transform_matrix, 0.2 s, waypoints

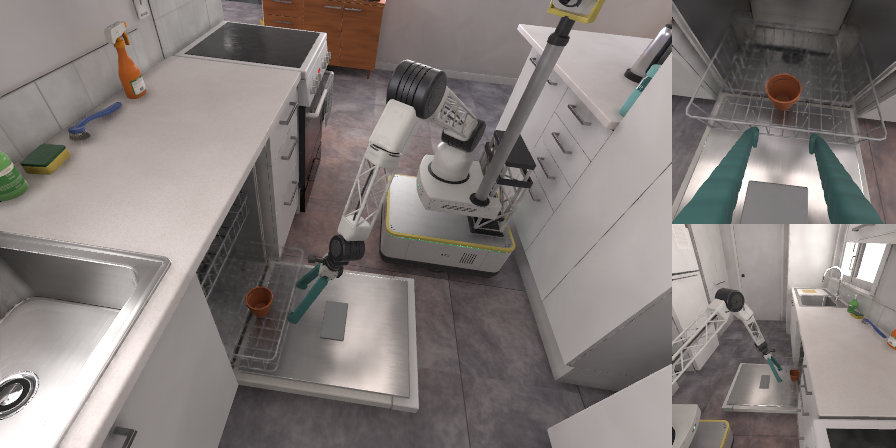R 675 717 275, 41 -1 -91, 0 -100 1, 132. Camera 501 1443 1472, 5 -71 -71, -99 -14 7
matrix: 0.911 0.000 0.412 0.675 0.003 -1.000 -0.006 0.717 0.412 0.007 -0.911 0.275; gripper: 0.132

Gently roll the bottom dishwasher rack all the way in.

matrix: 0.907 0.000 0.422 0.720 0.002 -1.000 -0.003 0.717 0.422 0.003 -0.907 0.275
